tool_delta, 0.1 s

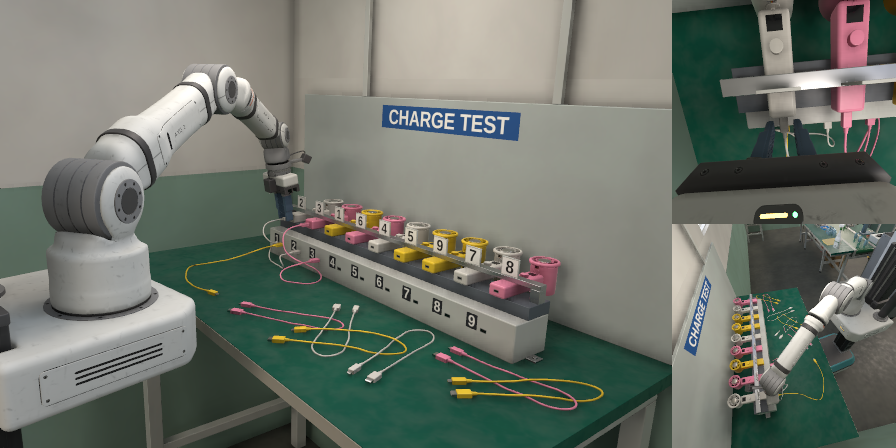R -132 349 1544, 13 99 9, 60 0 -80, 26. Base. Camera 472, 1 23 97, 100 -2 0

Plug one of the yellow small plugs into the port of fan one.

R494503485500500503500 B500500500
